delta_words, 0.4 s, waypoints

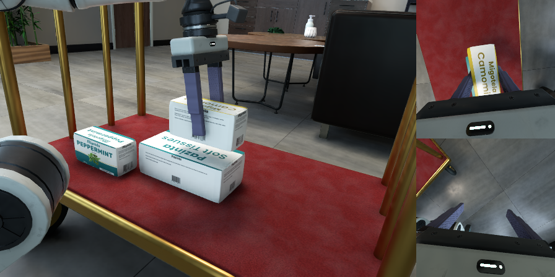R 105 6 -86, 0 100 0, 18 0 -98, 128. L 13 202 559, 15 98 -9, -52 0 -86, 63. Camera 574, 2 38 92, 100 -6 0

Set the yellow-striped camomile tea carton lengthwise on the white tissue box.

L left 31 down 31 away 38 tipaway 0 close 2
